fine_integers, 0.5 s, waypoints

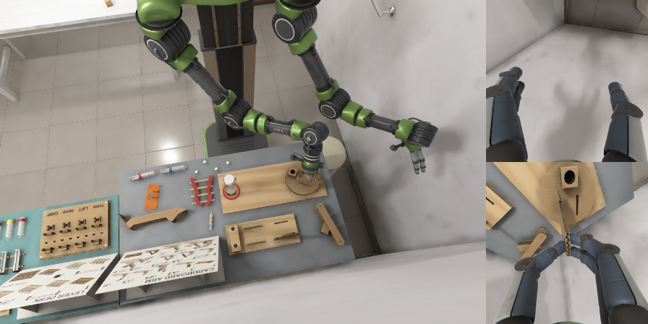R 528 250 1010, 2 26 -97, -87 48 11, 0, tips 0 -8 144, 12 9 146, -12 9 146. L 532 687 992, 33 34 -88, -94 6 -33, 126, tips 0 75 145, 12 -74 147, -12 -74 147. Base. Camera 855 -88 2096, -36 5 -93, 18 98 -1
52792,25000,101042,-14959,25730,3221,0,0,-769,14422,1152,908,14582,-1151,866,14583,53167,68653,99177,-18669,18700,99,12610,0,7518,14543,1152,-7409,14653,-1151,-7409,14653,0,0,0

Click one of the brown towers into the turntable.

52558,25311,99827,-14963,25727,3224,0,0,1631,13022,1152,-1455,13291,-1152,-1534,13183,53170,68644,99173,-18659,18691,104,12610,0,7519,14542,1151,-7410,14652,-1151,-7410,14652,6,10,1
